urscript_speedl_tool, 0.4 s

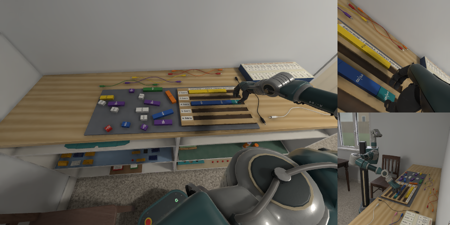R 374 484 472, -1 100 6, -4 -6 100, 31, tips 15 24 124, 24 70 125, 7 70 125, -10 41 60, -22 40 55. Base. Head -32 52. Camera 539, 0 79 61, 100 0 0

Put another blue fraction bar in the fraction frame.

speedl(in_tool([0.107, -0.013, -0.020, 0.00, 0.01, -0.09]), a=5)
rq_move(167)
set_thumb([0.000, -0.004, -0.001])
set_index([0.000, 0.002, 0.000])
set_middle([0.000, 0.000, 0.000])
set_ring([0.000, -0.002, 0.008])
set_little([0.000, 0.000, 0.006])
set_base([0.000, 0.000, 0.000])
set_head([0.00, 0.00])
